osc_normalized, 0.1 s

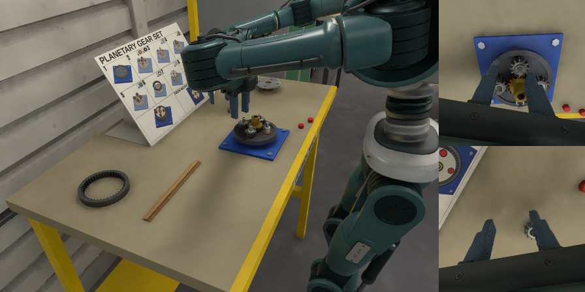R 551 -141 46, 1 0 -100, -64 -77 -1, 50. L 405 17 100, 0 1 -100, -27 -96 0, 39. Base. Camera 58 828 563, 39 -74 -55, -90 -44 -4

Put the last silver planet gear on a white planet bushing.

[-0.072, 0.002, -0.009, -0.001, -0.003, 0.134, 0.10, 0.058, 0.100, 0.003, -0.001, -0.001, -0.038, 0.47, 0.000, 0.000, 0.000]
